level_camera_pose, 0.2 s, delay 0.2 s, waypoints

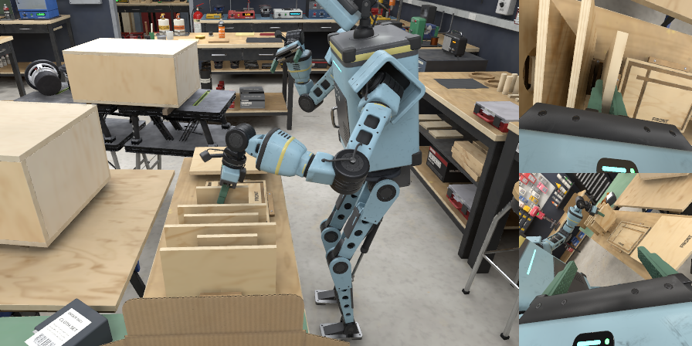R 104 390 1708, -28 38 -88, -78 45 44, 110. L -115 635 1032, -31 95 -1, -4 0 100, 12. Base. Camera 1606, 0 47 88, 100 0 0
R526598677472538412422545544110 L471659508469595499496500600012 B500500500

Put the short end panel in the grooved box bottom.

R526598677471538412423545545110 L471650508469595499498500600000
